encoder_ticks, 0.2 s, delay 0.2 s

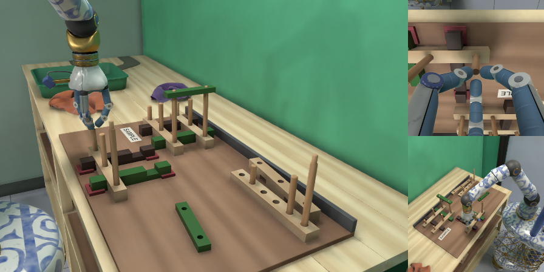R joints -36 29 18 97 -11 55 -2, 364 367 120, 0 0 -100, 50 87 0, 12, tips 0 -13 147, 13 7 147, -11 7 147. Torso joints 488. Base. Camera 195 -541 472, 44 81 -40, 88 -47 2
1633,2381,2256,3152,1927,2679,2029,12,0,-13,147,13,7,147,-11,7,147,488,0,0,2048

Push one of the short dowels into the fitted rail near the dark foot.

1633,2381,2256,3152,1927,2679,2029,0,0,-5,147,6,3,147,-4,2,147,488,0,0,2048
